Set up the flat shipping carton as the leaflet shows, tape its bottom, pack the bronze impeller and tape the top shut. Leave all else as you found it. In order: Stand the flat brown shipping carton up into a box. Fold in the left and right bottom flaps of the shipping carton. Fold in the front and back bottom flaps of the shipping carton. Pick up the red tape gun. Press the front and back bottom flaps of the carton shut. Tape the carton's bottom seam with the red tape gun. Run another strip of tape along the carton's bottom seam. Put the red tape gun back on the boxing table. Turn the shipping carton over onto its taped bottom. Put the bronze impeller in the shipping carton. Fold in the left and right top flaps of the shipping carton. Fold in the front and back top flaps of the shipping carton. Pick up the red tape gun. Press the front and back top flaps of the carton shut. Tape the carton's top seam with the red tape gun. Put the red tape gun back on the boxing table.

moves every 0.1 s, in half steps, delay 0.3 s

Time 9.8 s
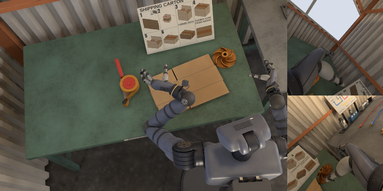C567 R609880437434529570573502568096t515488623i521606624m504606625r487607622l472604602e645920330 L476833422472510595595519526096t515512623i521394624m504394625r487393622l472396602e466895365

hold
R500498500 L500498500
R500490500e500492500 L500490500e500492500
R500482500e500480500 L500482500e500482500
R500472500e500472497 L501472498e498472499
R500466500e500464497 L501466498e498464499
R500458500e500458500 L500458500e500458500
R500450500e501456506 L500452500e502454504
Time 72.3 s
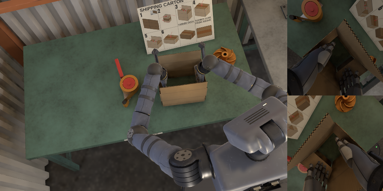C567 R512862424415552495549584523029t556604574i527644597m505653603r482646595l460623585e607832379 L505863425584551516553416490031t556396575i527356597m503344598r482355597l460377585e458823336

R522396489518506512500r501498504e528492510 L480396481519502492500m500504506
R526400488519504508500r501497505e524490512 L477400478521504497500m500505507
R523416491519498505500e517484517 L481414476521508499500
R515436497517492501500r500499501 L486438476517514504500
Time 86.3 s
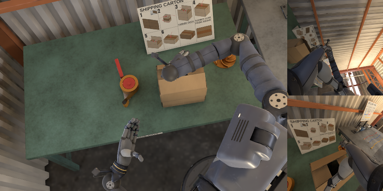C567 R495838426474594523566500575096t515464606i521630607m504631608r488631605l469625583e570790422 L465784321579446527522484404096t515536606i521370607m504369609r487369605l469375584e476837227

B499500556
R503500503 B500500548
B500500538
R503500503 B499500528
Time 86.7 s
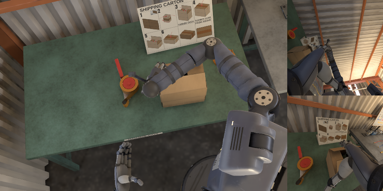C567 R469838409470594517549500587096t515464606i521630607m504631608r488631605l469625583e542790419 L461784300572446543541484410096t515536606i521370607m504369609r487369605l469375584e491837210

L500500503 B499500518
R503500503 L502500504 B501500507
B508500497
B520500489
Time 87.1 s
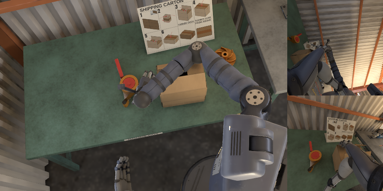C567 R458838398468594514540500592096t515464606i521630607m504631608r488631605l469625583e527790416 L461784289568446550550484415096t515536606i521370607m504369609r487369605l469375584e501837201

B534500481
R491506505 B547499472
L488504508 B556498467
R496504507 B560498467
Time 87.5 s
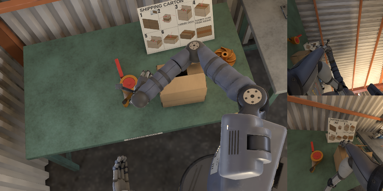C567 R455837400468594514540500592096t515464606i521630607m504631608r488631605l469625583e523790417 L457783291568446550550485415096t515536606i521370607m504369609r487369605l469375584e499837202

L501498506500502500500 B560498469
L506498499 B557498471
B550498474
B539499481
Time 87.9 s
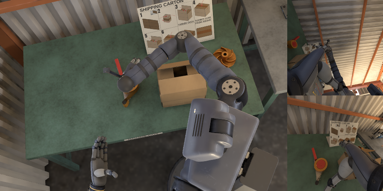C567 R442838421470594517548500588096t515464606i521630607m504631608r488631605l469625583e513790430 L434784312572446544542484411096t515536606i521370607m504369609r487369605l469375584e471837218

R503498497 B525499488
L508496494 B511500495
hold
hold
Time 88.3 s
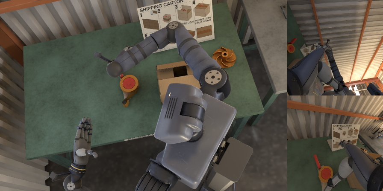C567 R433839438471594518554500584096t515464606i521630607m504631608r488631605l469625583e505790442 L418784330575445538535484408096t515536606i521370607m504369609r487369605l469375584e446837234

hold
hold
hold
hold
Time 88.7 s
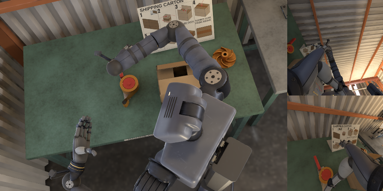C567 R434838438471594519555500584096t515464606i521630607m504631608r488631605l469625583e504790444 L419783330575446537534484407096t515536606i521370607m504369609r487369605l469375584e443837237

hold
hold
hold
R499510502498500499500
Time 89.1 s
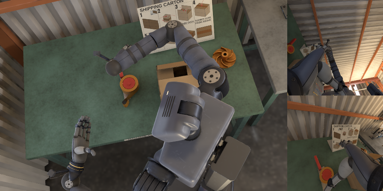C567 R433838439471594519554500584096t515464606i521630607m504631608r488631605l469625583e503790444 L418784330575446538535484408096t515536606i521370607m504369609r487369605l469375584e443837236

R499522502498500496500
R499540502495500493500
R499556502495500491500
R499576502493500486500
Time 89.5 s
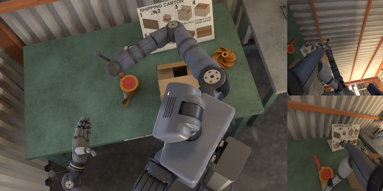C567 R433840438472594518554500584096t515464606i521630607m504631608r488631605l469625583e503790444 L418783330575446538535484408096t515536606i521370607m504369609r487369605l469375584e443837236

R496590502490500484500e484530482
R496598502488500483500e482532478
R497596503490500484500e482534475
R499596502490498484500e480538471
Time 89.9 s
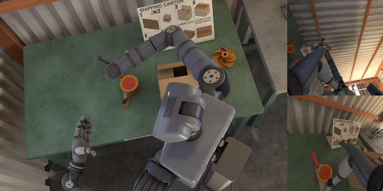C567 R433853438480597514555500584096t515464606i521630607m504631608r488631605l469625583e502796442 L418783330575446538535484408096t515536606i521370607m504369609r487369605l469375584e443837236

R499594502490498484500e475538467
R499582502491500485500e475534467
R497566500493500489500e479526469
R497546500495500493500
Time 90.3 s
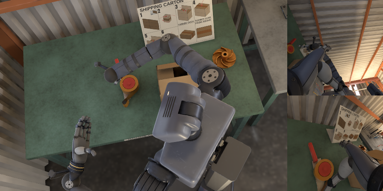C567 R433874439492600505554500584096t515464606i521630607m504631608r488631605l469625583e497803436 L418783330575446538535484408096t515536606i521370607m504369609r487369605l469375584e444837236

R500528500498500496500
R502512501498500499500
hold
hold
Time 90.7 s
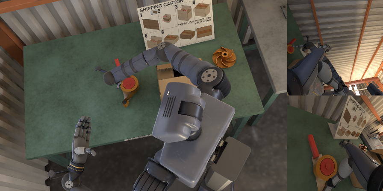C567 R433887439500600500554500584096t515464606i521630607m504631608r488631605l469625583e493809430 L418783330575446538535484408096t515536606i521370607m504369609r487369605l469375584e443837236

hold
R498508499t500504505i500495505m500494505r500494505l501496505
R497518497
R494532495
R491542495t500503502i500494504m500495504r500495504l501497503
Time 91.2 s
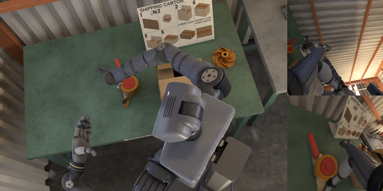C567 R433888439500600500554500584096t515464606i521630607m504631608r488631605l469625583e492810429 L418783330575446538535484408096t515536606i521370607m504369609r487369605l469375584e444837236

R494544498t500503502i500494504m500495504r500495504l501497504
R496538499t500503502i500494504m500495504r500495504
R498534499t500503502i501496503m500495504r500495504l501496504
R500532500t500503502i501496503m500495504r500495504l501495505
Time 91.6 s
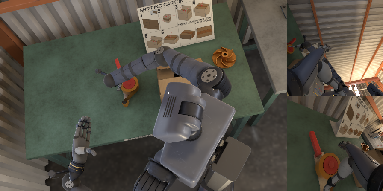C567 R432895438500600500554500584096t515468611i521624612m504624613r488624610l470621589e490813425 L418783330575446538535484408096t515536606i521370607m504369609r487369605l469375584e444837236

R500534500t500503502i500496503m500495504r500494504l500495505
R503532500t500503502i500496503m500494503r500494504l500495504
R500524500t500504502i500496503m500494503r500494503l500495504
R500516500t500505502i500495503m500494503r500494503l500492505
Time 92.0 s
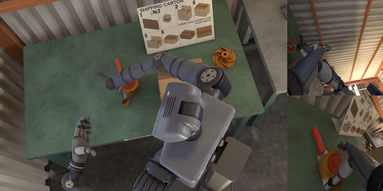C567 R431902438500600500554500584096t515473614i521617617m504618619r488618615l472615594e488816420 L418783330575446538535484408096t515536606i521370607m504369609r487369605l469375584e444837236

R500508500t500505503i500495503m500495503r500494503l500492505
Rt500504502i500494503m500495502r500495502l500495503
R500500500t500504502i500499501m500495501r500495501l500499501
Rt500505503i500500499m500495501r500495500
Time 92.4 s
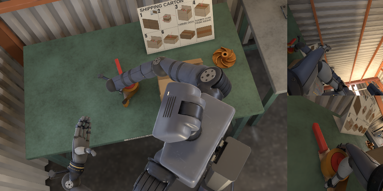C567 R431908438500600500554500584096t515478617i521612621m504611623r488610620l472607600e487819416 L418783330575446538535484408096t515536606i521370607m504369609r487369605l469375584e444837236

Ri500501499m500495500r500495500l500499500
Rm500499500r500495500l500497502
Rt500509502i500494503m500496501r500498500l500498501
Rt500523504i499486505m500491501r500496501
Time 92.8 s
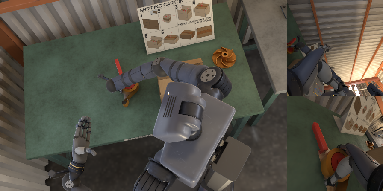C567 R431908438500600500554500584096t515483620i521610622m504605625r488604622l472603603e487819416 L418783330575446538535484408096t515536606i521370607m504369609r487369605l469375584e444837236

Rt500536503i499478505m500485501r500493502
Rm500485501r500491502
Rm500485501
Rm500484501
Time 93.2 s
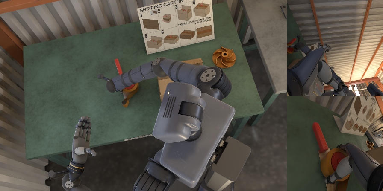C567 R431908438500600500554500584096t516489622i521608623m504605625r488603621l472600604e487819416 L418783330575446538535484408096t515536606i521370607m504369609r487369605l469375584e444837236

Rt498529502
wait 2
R502500501t497529502r502491502l500503498
R502496501 L500500503
R502484501 L501500506
R500470500t496528502r502491502l500503498 L501500508
R499446502e506472536 L502500510
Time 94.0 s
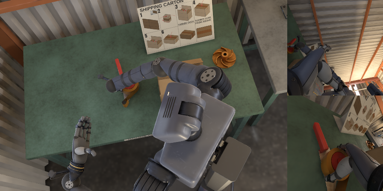C567 R431908438500600500554500584096t517491623i521606623m504606625r487604622l472602603e487819416 L418783330575446538535484408096t515536606i521370607m504369609r487369605l469375584e444837236

R500426500t495528501i500480505m501481501e510462544 L502502510
R500414497500498503500e519460549 L501502511
R504412493498494506500e526462553 L501502511
R505418488497490510500t494527501e535464552 L503500513
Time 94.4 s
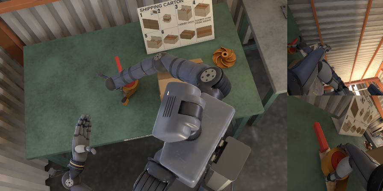C567 R431900438500600500554500584096t517490623i521608622m504607625r487605622l472605601e488816420 L418784332575446538535484408096t515536606i521370607m504369609r487369605l469375584e443837237

R507428482494486516500e537468549 L503500513
R506442477491482521500 L501500511
R507452472490478525500 L501502511
R510456469491476526500 L503502513
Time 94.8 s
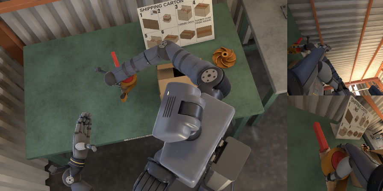C567 R431883436494600498549504587096t516491623i522609622m504608625r488606621l472605601e494808431 L418784335575446537535484408096t515536606i521370607m504369609r487369605l469375584e442838239

R511460468491474526500 L503502513
R510462469490474528500 L501500511
R507460469490476528500 L500500513
R509460471490476528500t494525501 L500502513
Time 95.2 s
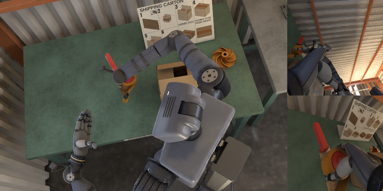C567 R432873430476597490532518593096t516492623i522609622m504608625r488606621l472605601e506804440 L418785338575446538535484408096t515536606i521370607m504369609r487369605l469375584e441838241

R509462471490476528500e555484522 L500502513
R509462471490476528500e554484519 L501502511
R507460469491474529500e557486516 L501502511
R510462469493474528500e555488512 L501502511
